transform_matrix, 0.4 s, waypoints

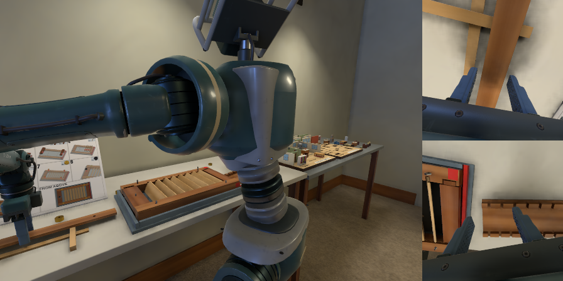R 328 -374 162, 0 0 -100, 10 -100 0, 63. L 485 401 27, 0 0 -100, 95 -31 0, 50. Base. Camera -225 480 388, 59 -78 -19, -80 -60 0
right matrix: 0.995 0.099 0.003 0.328 0.099 -0.995 -0.005 -0.374 0.002 0.005 -1.000 0.162; gripper: 0.063
left matrix: 0.308 0.951 -0.001 0.485 0.951 -0.308 -0.005 0.401 -0.005 0.000 -1.000 0.027; gripper: 0.050
base: 0.000 0.000 0.000

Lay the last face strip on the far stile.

right matrix: 0.995 0.099 0.003 0.329 0.099 -0.995 -0.005 -0.373 0.002 0.005 -1.000 0.161
left matrix: 0.308 0.951 0.004 0.485 0.951 -0.308 -0.003 0.401 -0.002 0.005 -1.000 0.027; gripper: 0.001
